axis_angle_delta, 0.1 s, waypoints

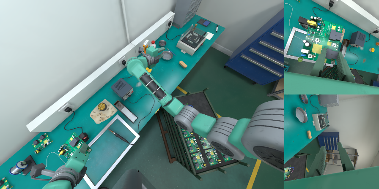R 450 -487 1137, -10 -97 -24, 16 -25 95, 34. L 383 183 1131, 46 -14 -88, 7 -98 20, 30. Base. Camera 237 -42 1602, 24 -27 -93, -75 -66 0

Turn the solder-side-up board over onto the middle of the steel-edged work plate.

right position: -1.8 -5.6 -5.0; rotation: 0.95 -0.28 -0.10 26.9; gripper: 2.0
left position: -2.6 3.0 -6.0; rotation: 0.94 0.18 0.29 7.2; gripper: 0.0
base: 0.0 0.0 0.0
